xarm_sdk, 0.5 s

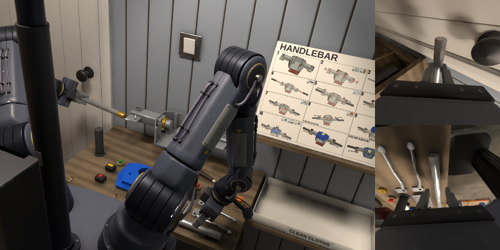R 306 -233 58, 0 42 -91, -100 0 0, 40. L 633 441 143, 76 -32 -56, 57 -9 82, 21. Base. Camera -473 -458 850, 81 31 -50, 40 -91 9
right.set_servo_cartesian([305.7, -232.7, 58.2, 179.9, 25.0, -90.3])
right.set_gripper_position(306)
left.set_servo_cartesian([632.6, 440.8, 142.9, 124.5, 6.4, 71.8])
left.set_gripper_position(162)
base.move(0.0, 0.0, 0.0)

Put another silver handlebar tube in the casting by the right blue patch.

right.set_servo_cartesian([305.5, -233.1, 58.9, 179.9, 24.9, -90.3])
left.set_servo_cartesian([638.1, 428.2, 140.4, 124.2, 8.6, 77.2])
left.set_gripper_position(0)
